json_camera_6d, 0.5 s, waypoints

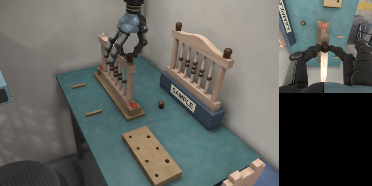R -41 -169 980, -10 82 56, -87 20 -45, 22, tips 0 -25 175, 30 94 176, 0 20 177, -30 95 176. Base. Camera 758, 4 -81 -59
{"arm": {"position": [-0.041, -0.169, 0.980], "rotation": [0.479, 0.532, -0.698, -0.872, 0.200, -0.446], "gripper": 0.022, "thumb": [0.000, -0.025, 0.175], "index": [0.030, 0.094, 0.176], "middle": [0.000, 0.020, 0.177], "ring": [-0.030, 0.095, 0.176]}, "base": [0.000, 0.000, 0.000]}

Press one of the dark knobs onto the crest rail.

{"arm": {"position": [-0.040, -0.158, 0.990], "rotation": [0.480, 0.532, -0.698, -0.872, 0.201, -0.446], "gripper": 0.007, "thumb": [0.000, 0.005, 0.161], "index": [0.030, 0.095, 0.176], "middle": [0.000, -0.025, 0.151], "ring": [-0.030, 0.095, 0.176]}, "base": [0.000, 0.000, 0.000]}
